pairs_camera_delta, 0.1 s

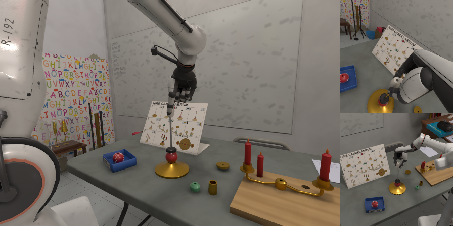R 4 -17 733, -24 95 22, 16 -18 97, 11, tips 22 42 176, 22 85 178, 9 64 89, -14 61 79, -31 59 72. Base. Camera 378, -3 -99 -16

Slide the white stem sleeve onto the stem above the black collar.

position x=-2 y=-1 z=+0 rotation rx=+0.3 ry=+0.1 rz=-0.1 grip=-11 thumb thumb_x=+1 thumb_y=+20 thumb_z=-5 index index_x=+3 index_y=-18 index_z=-6 middle middle_x=+0 middle_y=-1 middle_z=+1 ring ring_x=+0 ring_y=+0 ring_z=+0 little little_x=+1 little_y=+0 little_z=+1 | base forward=+0 left=+0 turn_left=+0.0
